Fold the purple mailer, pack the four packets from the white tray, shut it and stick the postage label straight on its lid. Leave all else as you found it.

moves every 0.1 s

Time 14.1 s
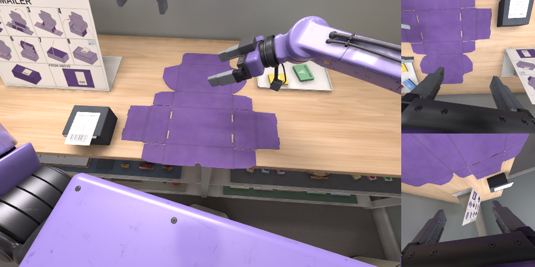C564 R511606345422561518473495404094e607556271 L466571363500600500404500528094e417522295 E517563

R556563485500481454500e496509506
R563555494500486455500e495507506
R567545501501490457500e495507506
R567535507502494459500e495504505
R564526510503496463500e496506505
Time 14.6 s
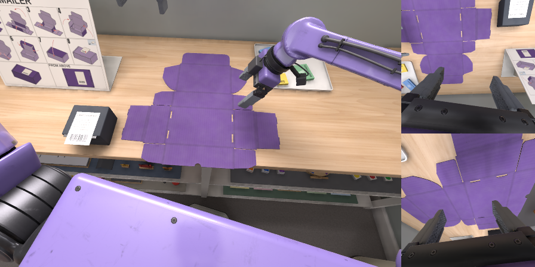C564 R532624343460591509490505401094e605559273 L466571363500600500404500528094e417522295 E517563

R559518511504498467500e497505504
R551511511504500472500e497505504
R542505510504501476500e497502503
R532503508503501482500e497502503
R522501506502501487500e498502502
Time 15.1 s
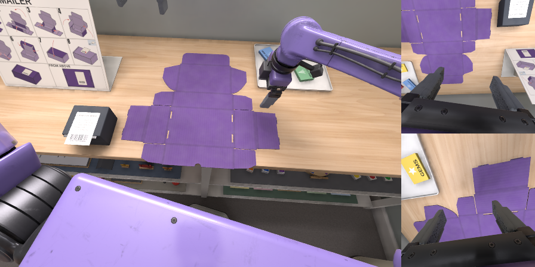C564 R552629347496599513494513401094e605561274 L466571363500600500404500528094e417522295 E517563

R513500503e499501501
Re499500501
hold
hold
hold
R500503500500500500460 L497514498501507500460
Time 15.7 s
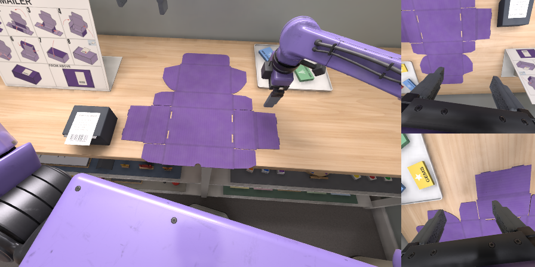C564 R554629348501599514494514401094e604562274 L466572363500600500404500528094e417522295 E517563

R500507500500500500460 L493529496501515501460
R500510500500500500460 L490542495502522502460
R500511501500500500460 L489547495502524502460e473522505
R500511501500500500460 L489548495502525501460e473525506
R500511500500500500479 L489548494502525501479e473527505
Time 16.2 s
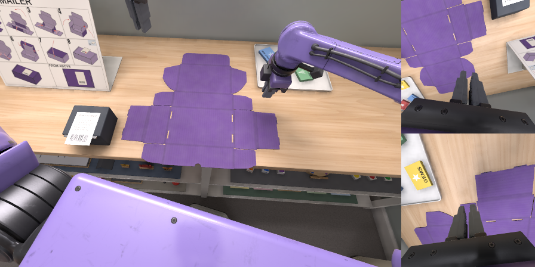C564 R554632348501599514494514401010e604563275 L463584361499600502412498547011e409528296 E517563

R500512500 L489548494503525501500e475527504
R500511499 L489548494503526502500e476527504
R500511500 L489548494503526502500
R500511500 L489549494502525502500
R500512500 L489549494502525502500
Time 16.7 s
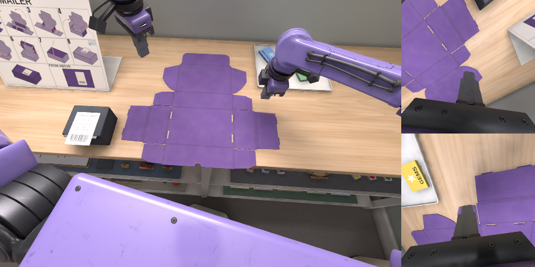C564 R554636348501599514494514401000e604565275 L458604359498600506435494576000e400538298 E517563

R500512500 L489549494502525501500
R500511500 L489548493502525501500
R500511500 L489548493502525501500e482530500
R500511500 L489548494503525502500e483530499
R500511500 L489548494503525502500
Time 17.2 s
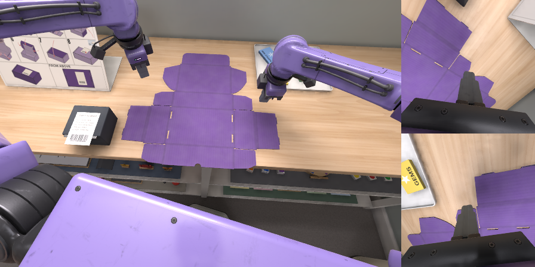C564 R554640348501599514494514401000e604567276 L454621357499600509461491591000e393549298 E517563

R500511500 L489549494503526502500
R500511500 L489548494503526501500
R500511499 L489549494502525501500
R500511499 L490546494502524501500
L493534495502518501500
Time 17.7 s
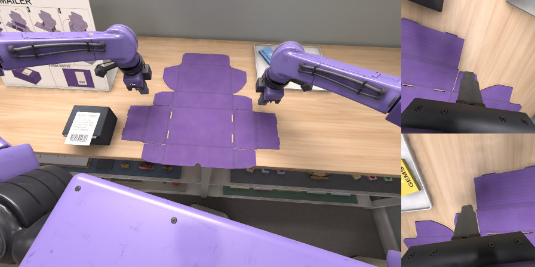C564 R554645348501599514494514401000e603568276 L450639355500599513493487599000e389558297 E517563

hold
R501502500 L498508498
hold
hold
hold
